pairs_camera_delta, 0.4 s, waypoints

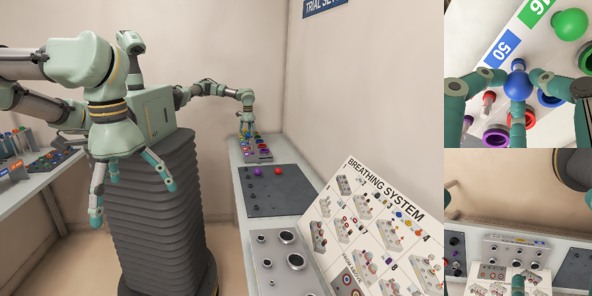R -182 87 451, 5 92 39, 31 -39 87, 142, tips 0 -82 147, 71 41 147, -71 41 147. L 163 -84 1435, 5 92 39, 31 -38 87, 28, tips 0 22 147, 18 -11 146, -20 -12 147. Base. Camera 583, -5 -92 -39

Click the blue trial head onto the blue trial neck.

R: position x=+0 y=+0 z=+0 | L: position x=+0 y=+1 z=+0 grip=+10 thumb thumb_x=+0 thumb_y=+4 thumb_z=+0 index index_x=+4 index_y=-2 index_z=+0 middle middle_x=-4 middle_y=-2 middle_z=+0 | base forward=+0 left=+0 turn_left=+0.0
